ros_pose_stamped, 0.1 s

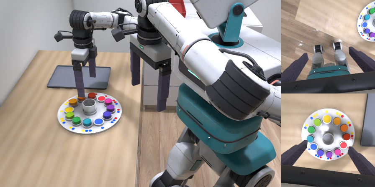R 365 -372 148, 1 0 -100, -64 -77 -1, 128. L 304 -30 302, 0 0 -100, 0 -100 0, 128. Base. Camera 660 530 790, -41 -69 -59, -87 50 2
right_pose: {position: {x: 0.3654, y: -0.3717, z: 0.1479}, orientation: {x: -0.940, y: 0.342, z: -0.003, w: 0.002}}
right_gripper: {position: 0.1278}
left_pose: {position: {x: 0.3038, y: -0.0298, z: 0.3017}, orientation: {x: 1.000, y: 0.001, z: 0.000, w: 0.001}}
left_gripper: {position: 0.1280}
base: {forward: 0.0000, left: 0.0000, turn_left: 0.000}

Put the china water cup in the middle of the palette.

right_pose: {position: {x: 0.3640, y: -0.3717, z: 0.1749}, orientation: {x: -0.940, y: 0.342, z: -0.001, w: 0.001}}
base: {forward: -0.0002, left: 0.0000, turn_left: 0.000}
